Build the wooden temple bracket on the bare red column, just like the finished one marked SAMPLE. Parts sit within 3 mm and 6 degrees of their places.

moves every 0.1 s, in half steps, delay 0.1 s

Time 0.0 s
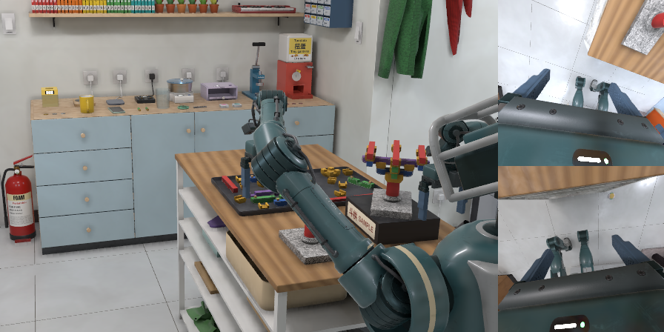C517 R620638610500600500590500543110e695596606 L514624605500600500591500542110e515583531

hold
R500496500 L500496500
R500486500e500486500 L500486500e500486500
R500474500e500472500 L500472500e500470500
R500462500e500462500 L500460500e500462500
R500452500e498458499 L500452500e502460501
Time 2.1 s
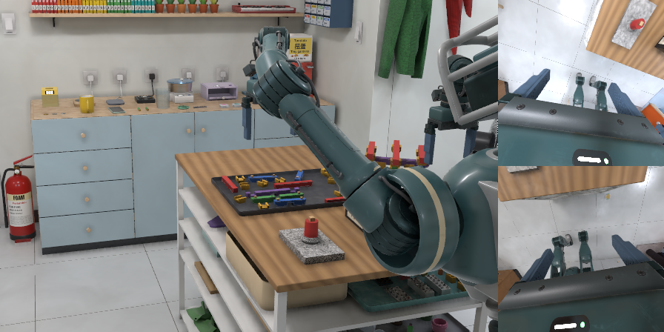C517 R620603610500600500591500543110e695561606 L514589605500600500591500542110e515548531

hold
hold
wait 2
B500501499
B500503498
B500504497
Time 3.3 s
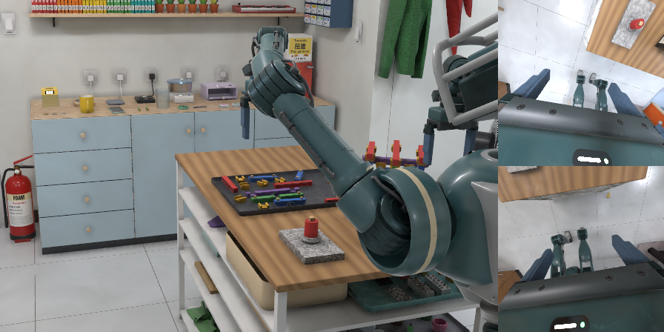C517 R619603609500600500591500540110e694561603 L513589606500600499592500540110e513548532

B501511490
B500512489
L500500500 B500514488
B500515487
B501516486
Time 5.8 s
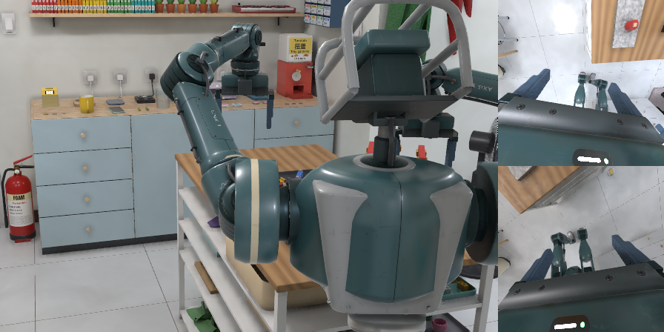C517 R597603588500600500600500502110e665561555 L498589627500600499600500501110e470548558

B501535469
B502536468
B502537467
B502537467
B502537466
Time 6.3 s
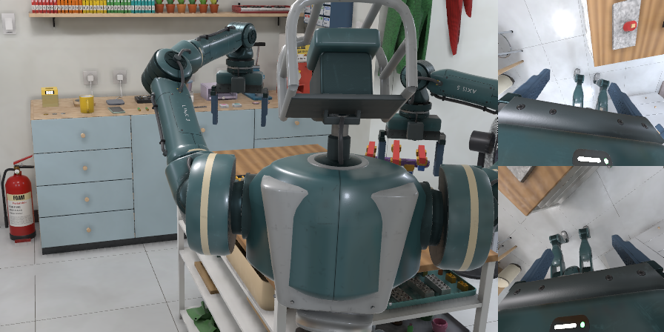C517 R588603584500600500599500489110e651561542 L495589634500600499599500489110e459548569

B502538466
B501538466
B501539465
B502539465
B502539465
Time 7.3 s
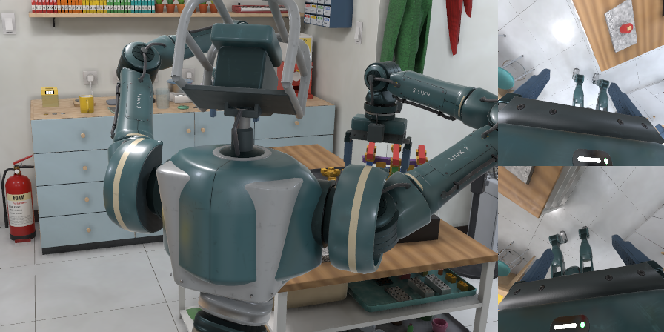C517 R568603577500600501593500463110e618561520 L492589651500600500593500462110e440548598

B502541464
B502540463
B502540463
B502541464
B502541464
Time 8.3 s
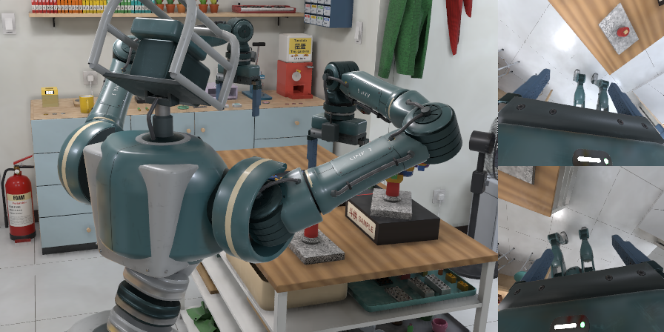C517 R547603577500600501579500438110e578561509 L494589669500600500578500438110e429548633

B502539465
B502539465
B502538466
B502538466
B502538466
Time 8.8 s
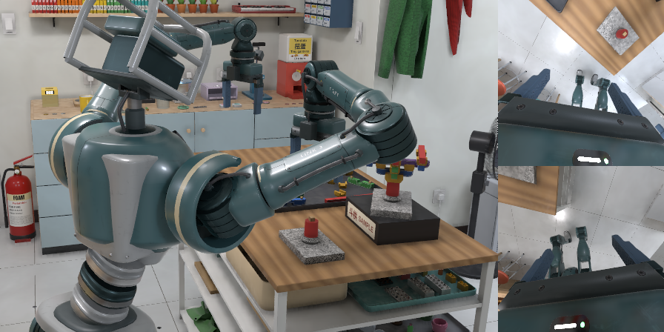C517 R537603579500600501570500428110e559561507 L497589678499600500569500428110e428548651

B501537467
B501536468
B502536468
B502535468
B502535469
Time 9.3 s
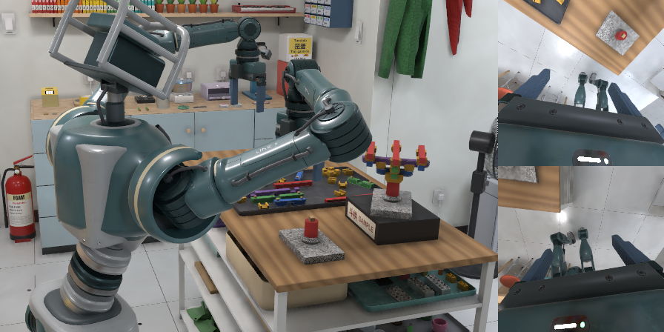C517 R527603582500600501560500420110e540561508 L500589685499600500560500420110e428548667

B501534470
B501533470
B501532471
B502532471
B502531472
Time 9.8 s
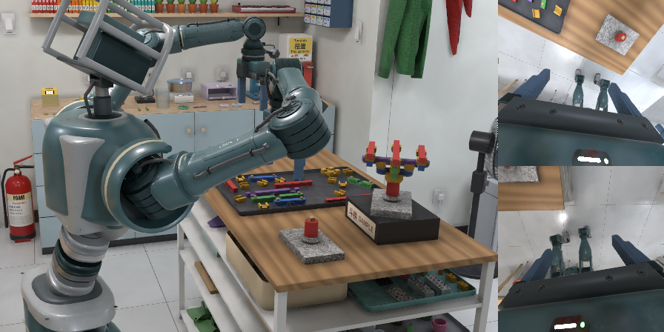C517 R519603586500600501550500413110e523561511 L504589691499600500550500413110e431548682

B501530473
B501529474
B501528475
B501528475
B501527476
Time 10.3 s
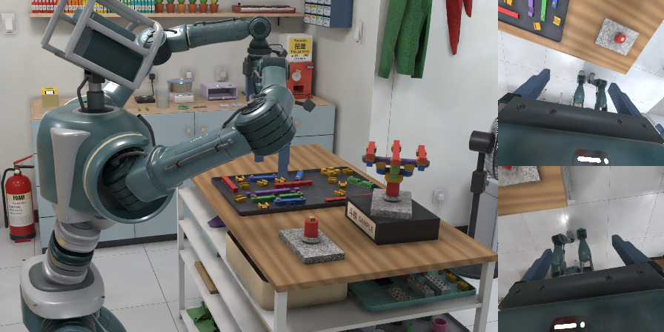C517 R512603590500600500541500409110e508561515 L508589697499600500541500409110e435548695

B501525477
B501524478
B501524479
B501523480
B500521481
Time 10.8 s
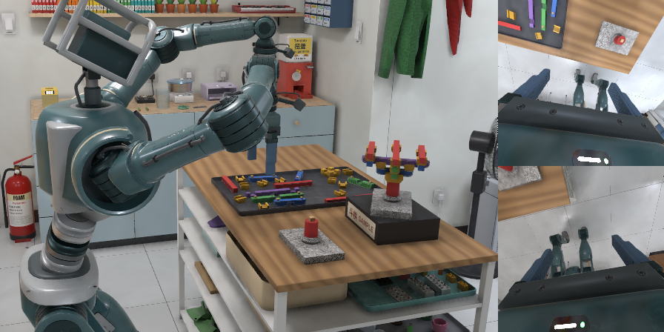C517 R507603594500600500533500406110e496561520 L512589701499600500533500405110e439548706

B500520482
B501519483
B501518484
B501517485
B500516485
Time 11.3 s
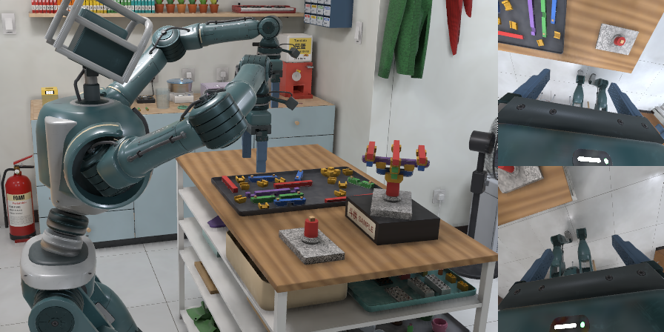C517 R503603598500600500526500404110e487561524 L516589704499600500526500403110e443548714

B500515486
B500514488
B501512490
B501511490
B500510491
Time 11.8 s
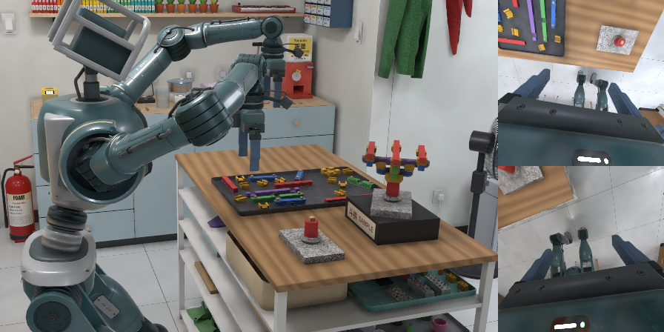C517 R501603600500600500522500402110e481561528 L518589706500600500521500402110e446548719

B500509492
B500507493
B500506495
B500505496
B500504497
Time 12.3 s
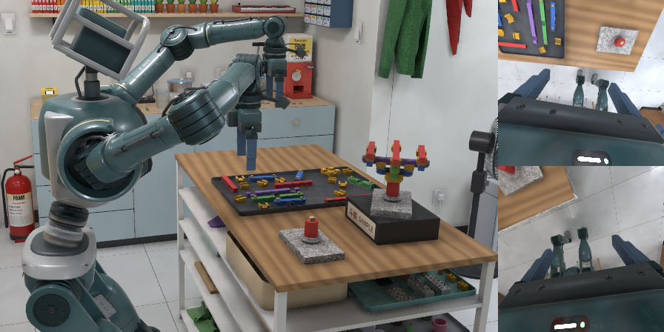C517 R499603602500600500519500402110e477561530 L520589706499600500519500402110e448548723

B500502498
hold
B500501498
B498505495
B497509492
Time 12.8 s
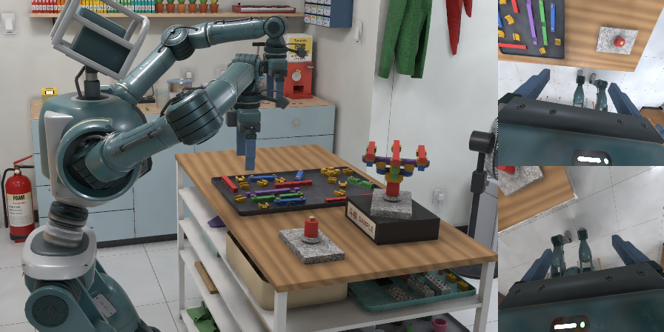C517 R499603602500600500518500402110e476561531 L520589706499600500518500402110e448548723

B495513488
B494517484
B493521481
B492524478
B491527474
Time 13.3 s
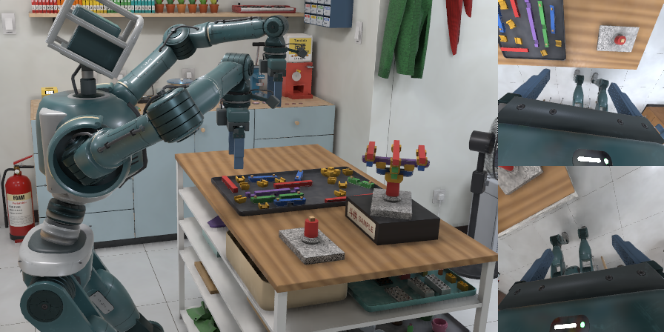C517 R493603605500600500513500401110e467561534 L520589708499600500512500401110e449548728

B490530472
B489532470
B489534468
B488535466
B488536465
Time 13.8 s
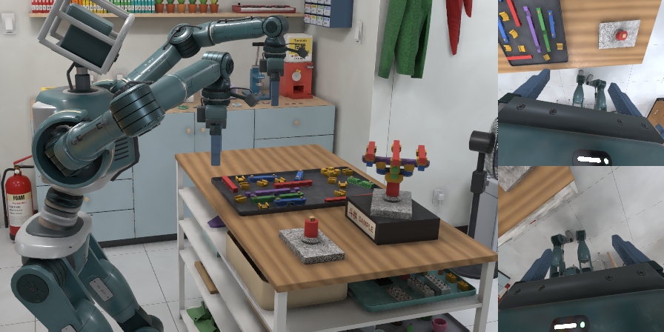C517 R481603610500600500501500400110e448561543 L520589710499600500501500400110e452548738

B488537465
B488538465
B487538465
B488537466
B488535467
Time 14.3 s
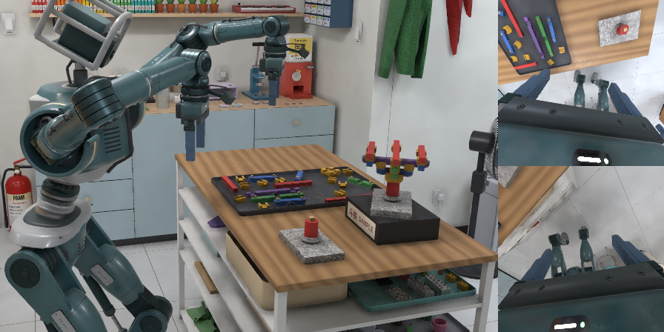C517 R468603619500600500487500401110e426561557 L520589712499600500487500401110e457548749

B489533468
B490531470
B490529472
B491527475
B492524478
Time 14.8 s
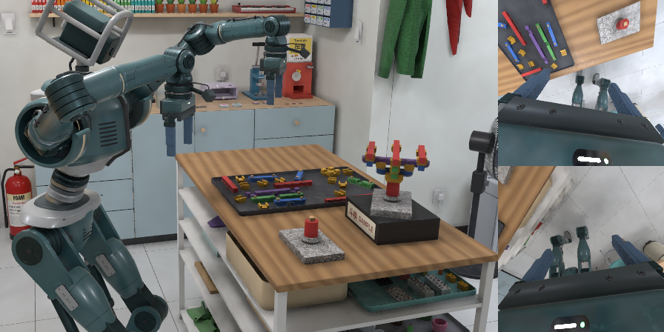C517 R458603628500600500476500403110e409561571 L521589714500600500475500403110e462548758

B493520481
B494516485
B496512489
B497508492
hold
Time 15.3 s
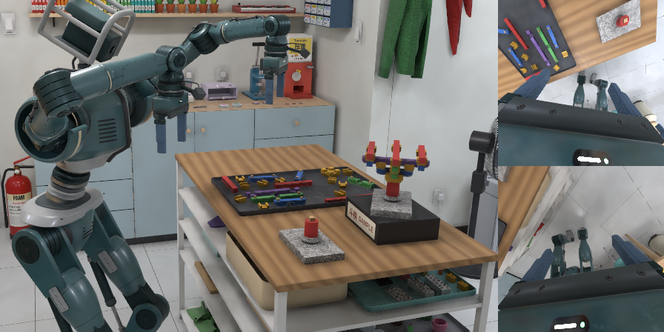C517 R453603633501600500470500405110e400561580 L521589715500600500470500405110e466548763

hold
hold
hold
hold
E503503
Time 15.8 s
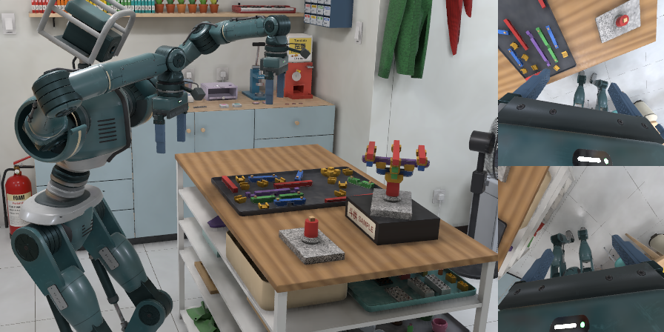C517 R453603633500600500470500405110e399561581 L521589715500600500469500405110e466548764

E517518
E538539
E551552
E544545
hold
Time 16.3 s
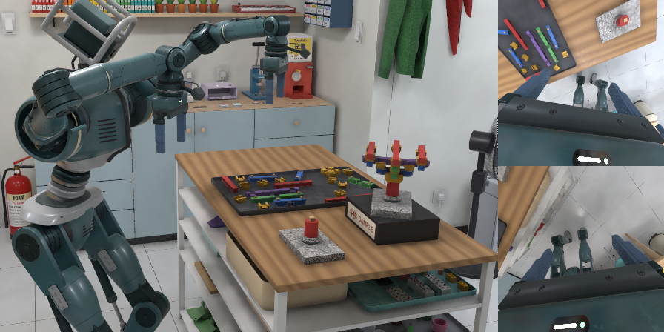C517 R453603633500600500470500405110e399561581 L521589715500600500469500405110e466548764

hold
hold
hold
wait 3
B499501497
B497506488
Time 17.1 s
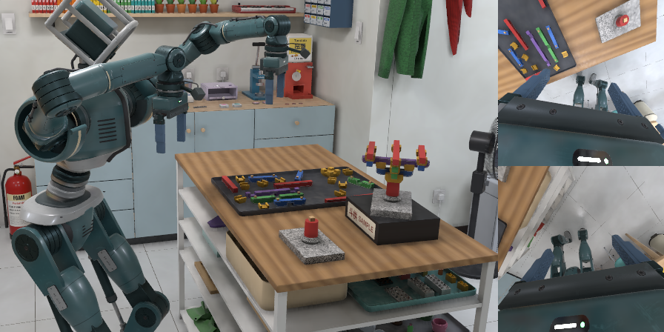C517 R453603633500600500470500405110e399561581 L521589715500600500469500405110e466548764

B494513476
B491519464
B488524454
B486529446
B485532440
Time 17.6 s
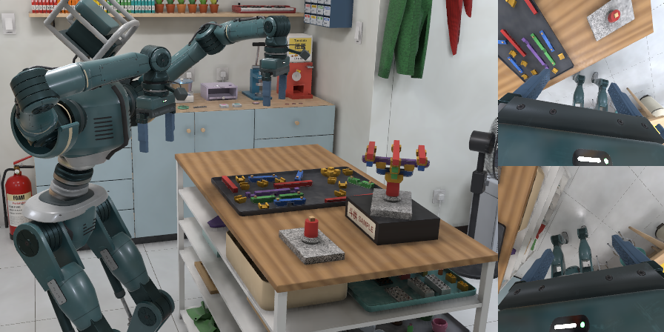C517 R442603634500600500458500409110e385561588 L520589707500600500457500410110e471548762

B484534436
B484535434
B484535434
B485533436
B486530442
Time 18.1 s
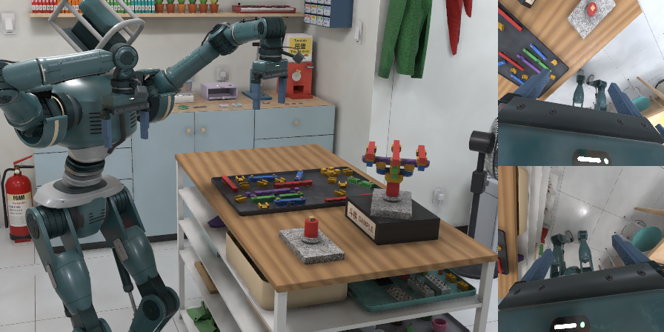C517 R422603641501600500437500423110e355561610 L516589692500600501436500423110e481548758

B487527449
B489522458
B492517468
B495510480
B498505491
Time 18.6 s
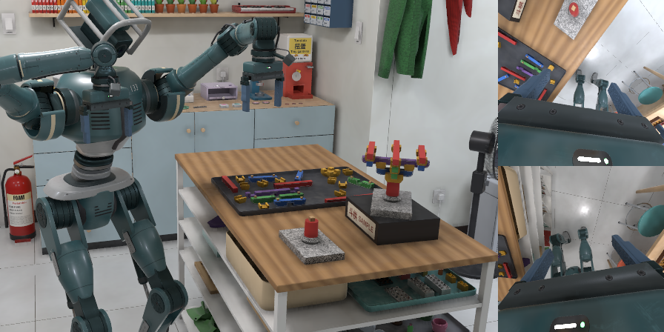C517 R410603648501600500425500434110e338561631 L511589683500600500424500435110e489548753

B502505499
B505511501
B507516500
B506516500
B504510500
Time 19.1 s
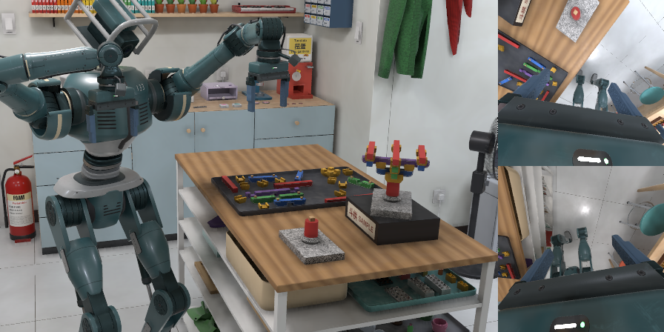C517 R415603650500600500424500435110e341561634 L516589684500600500424500435110e494548754

hold
hold
hold
hold
hold
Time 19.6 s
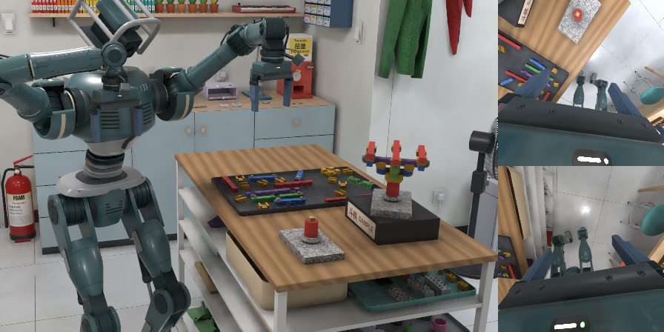C517 R416603651500600500424500435110e343561635 L517589685500600500424500435110e496548755

hold
L504506511500498500460
L512512525500494500460
L523524549501488497461
L531534570502482496500e531518570
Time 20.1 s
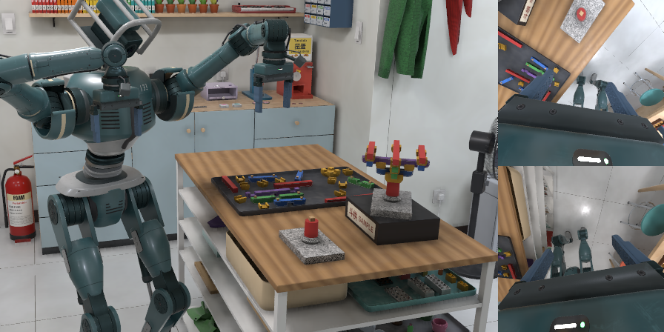C517 R416603651501600500424500435110e343561635 L519591689500600501426501433094e497548758

L536540583502476496500
L539542588502474496500
L540544590502474496500e529538583
L540542590502474496500
L540544590502474496500e519548579
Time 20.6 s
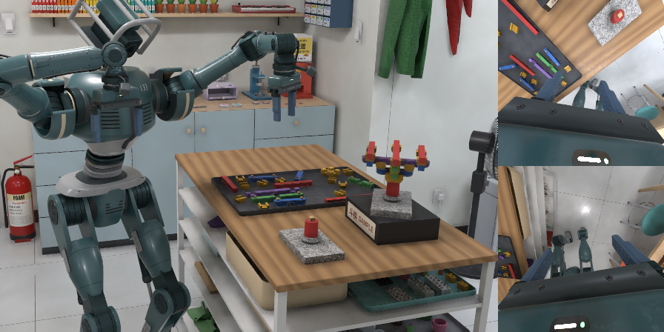C517 R416603651501600500424500435110e343561635 L529602712504600503444505417068e506555780

L540544590502476496500e514554577
L540544590502476496500
L540542590501474495500
L540544590501474495500e500564569
L540544590501474495500e495566565
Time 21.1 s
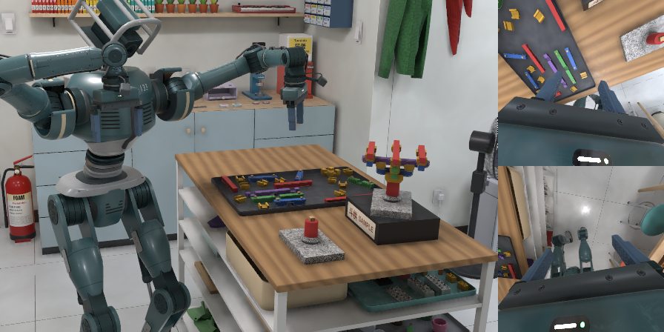C517 R416603651501600500424500435110e343561635 L540614738507600505466508406068e508569801

L540544590501474495500
L539544588500474496500
L540542590501474495500
L541542592501476495500
L541544589501476493500
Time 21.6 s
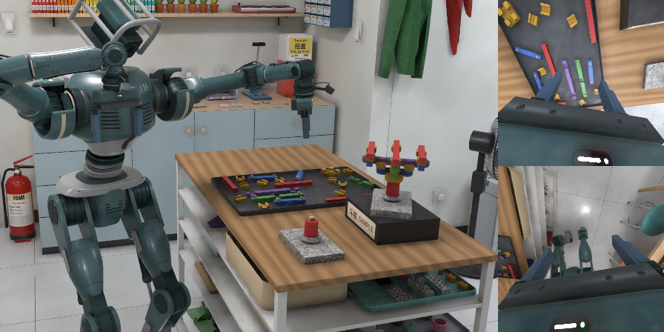C517 R416603651501600500424500435110e343561635 L552627763511599508491509401068e505587818

L540544590501474493500
L540544590499474494500
L540544590499474494500
L540544590501476493500
L540544590501476493500
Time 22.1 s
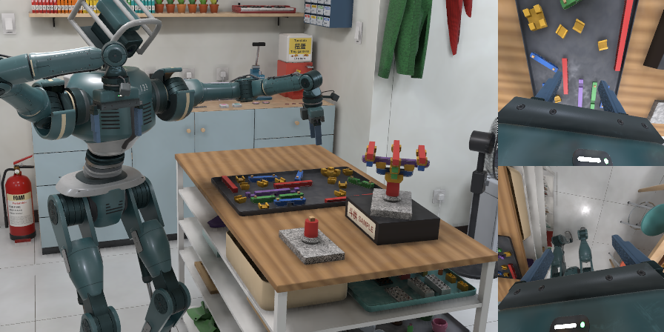C517 R416603651501600500424500435110e343561635 L563639788514598510516508402068e499601828

L539542588499474494500
L540542590498474492500
L541544589500476491500
L541544589500476491500
L541544587498474492500
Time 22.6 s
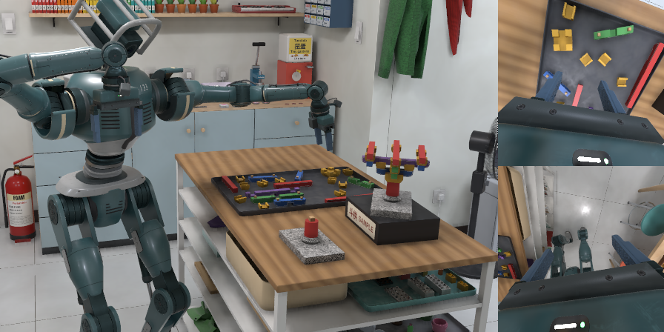C517 R416603651501600500424500435110e343561635 L574651813518598513539505408068e494606832

L540546586498474492500
L535548574499478494500
L529548559499484494500e515476487
L520540535499490494500e515474489
L508528514e509486492
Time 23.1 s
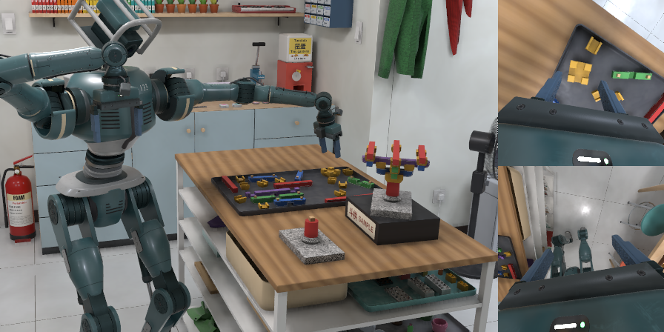C517 R416603651501600500424500435110e343561635 L582665834520597515557501418068e496603830

L504514502e504498495
hold
hold
hold
hold
L499508498
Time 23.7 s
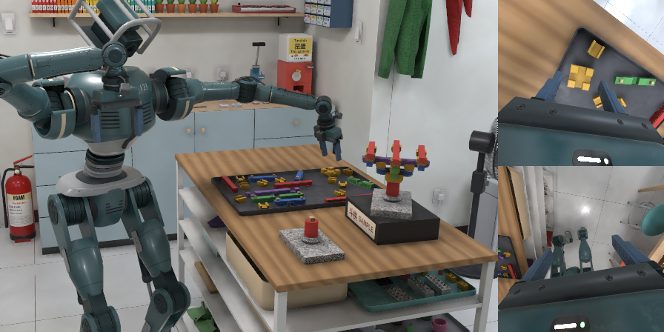C517 R416603651500600500424500435110e343561635 L583667835521597515558500418068e498601829

L498518497
L499528494502498499500
L498536492
L497532495
L496520498
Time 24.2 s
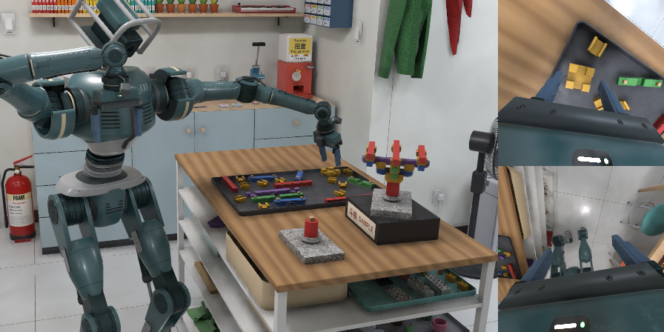C517 R416603651501600500424500435110e343561635 L583673833522596516558500419068e499600828

L499508498
hold
hold
L500500500
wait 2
L500508500501502502500
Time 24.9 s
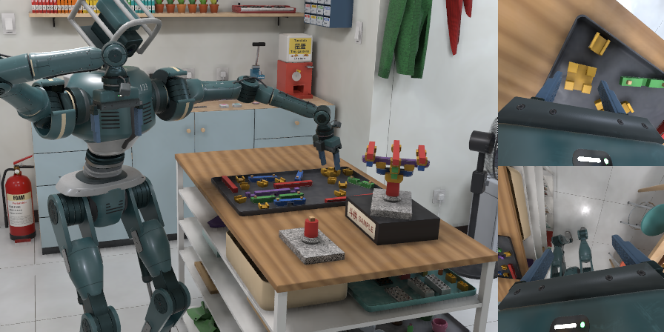C517 R416603651501600500424500435110e343561635 L582676833522596516558500419068e499600827

L499516503
L501524502500502500500
L500530500
L500526500
L500516500
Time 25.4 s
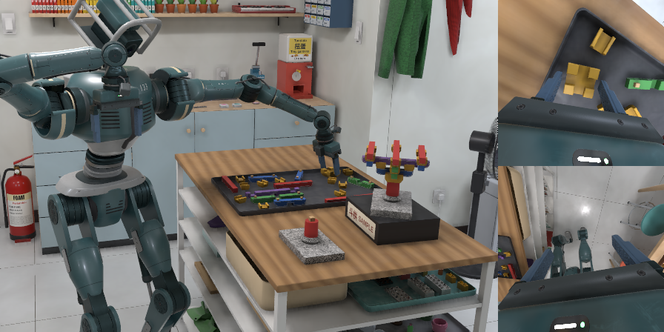C517 R416603651501600500424500435110e343561635 L582682834521597516557501418068e502599824

L500508500
hold
hold
L500500500500500500482
hold
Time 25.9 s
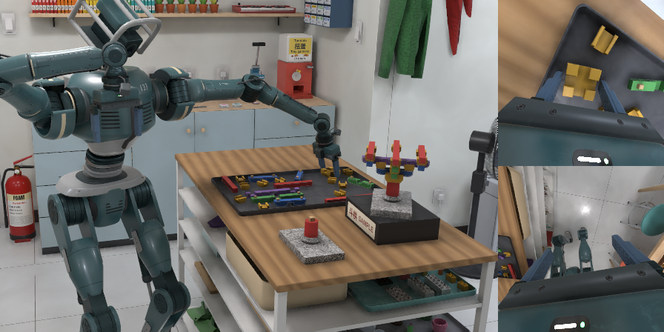C517 R416603651500600500424500435110e343561635 L582683833521596515557501418067e503598823

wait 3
L500500500500500500495
hold
hold
L500488500
L498474497
L494460478501506502500
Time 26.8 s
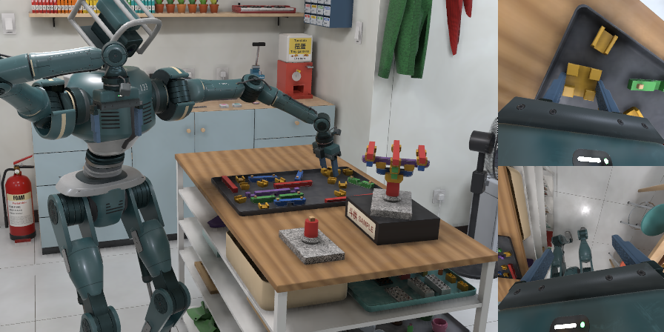C517 R416603651500600500424500435110e343561635 L582683834521597516557501418054e502598823

L490452455499512503500e477506529
L486454432500520504500e484498521
L480466412501528506500e493498511
L479476402499532507500e501498502
L479478399499534505500
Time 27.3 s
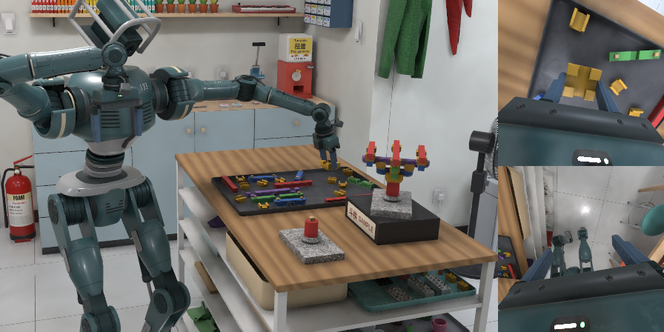C517 R416603651500600500424500435110e343561635 L579671819521597513544502410054e497600829

L478480397499534505500
L478482397499532505500
L478484397499532505500
L479482399499534505500
L479482399499534505500
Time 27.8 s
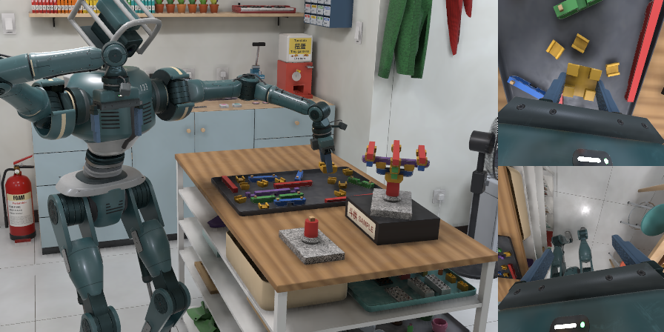C517 R416603651500600500424500435110e343561635 L573666790519598506513503401054e500598826

L478482397498532504500
L478482397498532501500
L479482399498532501500
L479482399498532504500
L479480399497532502500e524480449
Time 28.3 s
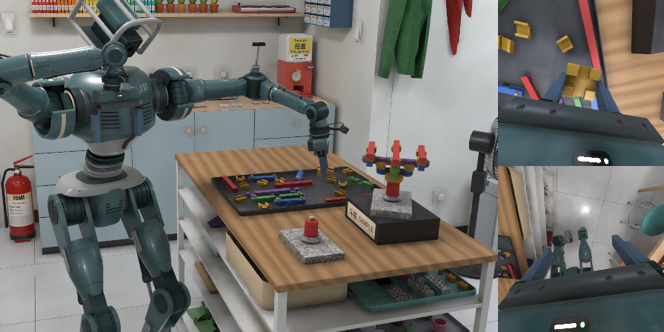C517 R416603651500600500424500435110e343561635 L567661762517599499481502402054e507594816

L479480399498534501500e524478445
L479480399497534499500e524482441
L479482399497532499500e519482441
L478482397497532499500
L478484397497532499500
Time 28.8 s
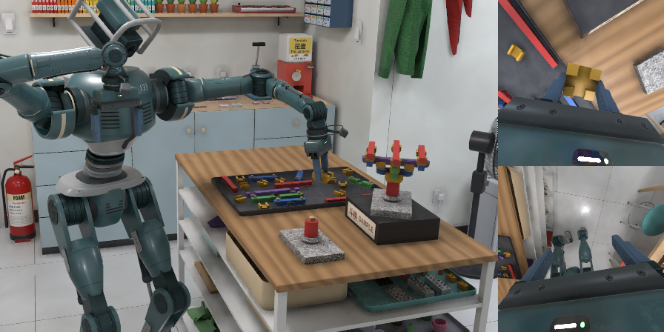C517 R416603651500600500424500435110e343561635 L562656734514599492452500413054e514589800

L479486399497532499500
L479486399496534498500
L477488398496534498500e504490426
L478490397496532498500e501494421
L478492397495532496500e497496421
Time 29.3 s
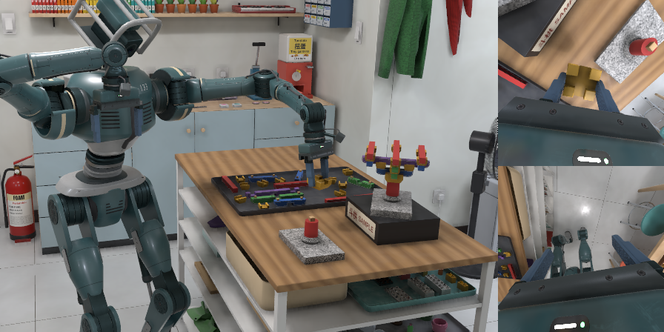C517 R416603651500600500424500435110e343561635 L556652705511598485426499432054e517586780

L478496397495532496500
L479498399495532496500
L478504400495532496500
L481510405495530496500
L486520427497520495500
